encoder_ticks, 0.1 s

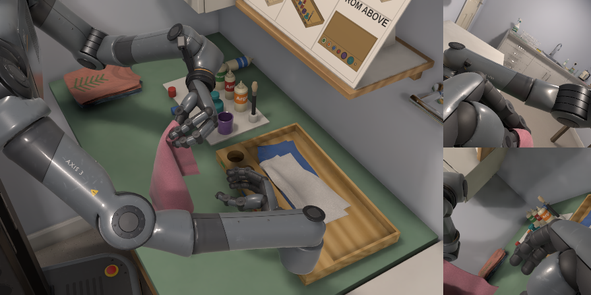R joints 30 37 -20 51 127 -106 -17, 468 -216 167, -78 61 -9, 62 79 0, 46, tips 17 16 123, 26 78 125, 6 78 124, -15 78 121. L joints 29 13 -36 106 91 -69 27, 369 -178 310, -82 -49 -31, -51 86 1, 0, tips 12 -44 122, 24 -48 124, 6 -54 127, -13 -48 121. Torso joints 743. Camera 261 -930 991, 19 70 -69, 96 -27 -1
2393,2474,1826,2627,3493,844,1853,46,17,16,123,26,78,125,6,78,124,-15,78,121,2379,2194,1633,3252,3089,1261,2350,0,12,-44,122,24,-48,124,6,-54,127,-13,-48,121,743

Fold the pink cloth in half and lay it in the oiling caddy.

2408,2464,1818,2620,3486,826,1854,46,17,15,123,26,78,125,6,78,125,-16,78,121,2389,2187,1632,3238,3099,1250,2340,0,22,-77,104,22,-26,112,6,-38,118,-12,-48,121,743
